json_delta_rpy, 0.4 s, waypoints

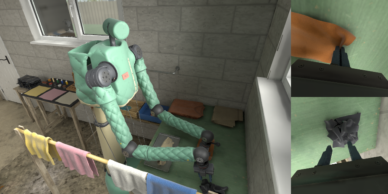R 808 -312 937, 24 1 -97, 97 0 24, 47. L 773 -36 830, 0 4 -100, 1 -100 -4, 3. Base. Camera 780 -1052 1974, -36 77 -53, 92 39 -6

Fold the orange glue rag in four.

{"right": {"position": {"x": -0.1, "y": -1.0, "z": -0.4}, "rotation": {"roll": 0.1, "pitch": -0.1, "yaw": 0.0}}, "left": {"position": {"x": -1.0, "y": 6.6, "z": 29.7}, "rotation": {"roll": 0.0, "pitch": 0.1, "yaw": -0.1}, "grip": 0.04}, "base": {"forward": 0.2, "left": 0.0, "turn_left": 0.0}}
